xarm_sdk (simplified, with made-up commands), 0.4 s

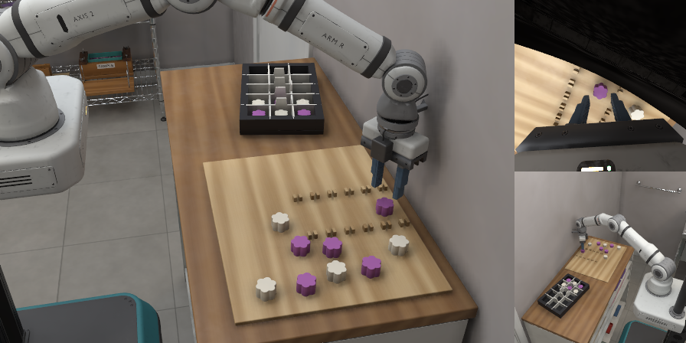R 727 -259 69, 0 0 -100, 50 -87 0, 39. Base. Camera 325 -1080 723, 15 80 -57, 98 -19 -1
arm.set_servo_cartesian([727.0, -259.5, 68.7, -180.0, 0.2, 30.1])
arm.set_gripper_position(300)
base.move(0.0, 0.0, 0.0)

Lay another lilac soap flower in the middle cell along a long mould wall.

arm.set_servo_cartesian([727.2, -260.1, 41.4, -180.0, 0.2, 30.1])
arm.set_gripper_position(353)
base.move(0.1, 0.0, 0.0)
